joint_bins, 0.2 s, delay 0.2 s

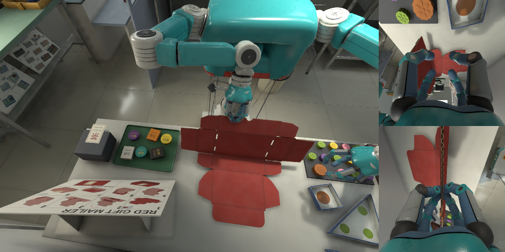R joints 99 44 -71 116 -102 92 139, 449 -85 201, 44 -2 -90, -62 72 -32, 0, tips 0 -6 120, 8 0 121, 0 8 121, -8 0 120. L joints 84 54 -70 66 -66 82 72, 581 233 151, -2 -41 -91, 72 63 -29, 40, tips 0 27 123, 27 0 123, 0 -26 123, -27 0 123. Torso joints 381. Base. Camera 815 -180 732, -52 -9 -85, -11 99 -4

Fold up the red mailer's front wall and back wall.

127 127 125 138 119 129 138 0 128 128 128 128 128 128 128 128 128 128 128 128 128 128 128 128 128 128 128 81 128 128 128 128 128 128 128 128 128 128 128 128 128 128 128 128
